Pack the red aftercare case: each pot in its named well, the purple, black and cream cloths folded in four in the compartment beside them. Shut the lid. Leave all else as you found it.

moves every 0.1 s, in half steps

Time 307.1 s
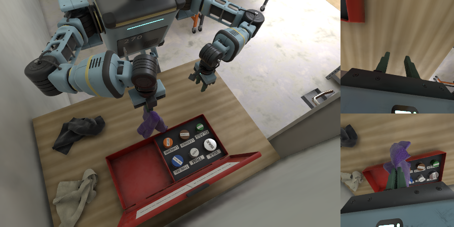C563 R488660334499600500590501543004e414622342 L548693386500600500455500590041e601645442

R485504514501518504500
R479506516502524505500
R474508520502528507500
R470508525502532507500
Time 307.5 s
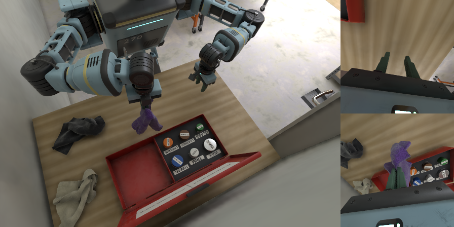C563 R483662339495600501597504525004e411622342 L548693386500600500456500590041e601645442

R471508528502532507500e482484504
R472508526502532507500e480470508
R470508525501534509500
R470508525501534509500
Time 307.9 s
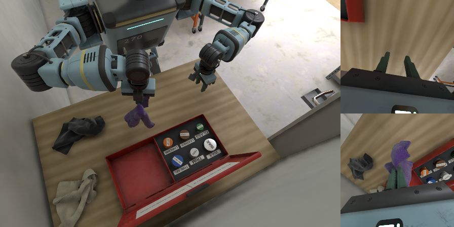C563 R477663345490599504599510500004e407618343 L548693386500600500455500590041e601645442

R470508525502532507500 L500500500
R472508526502532507500
R471508528502534507500
R471508528502534507500
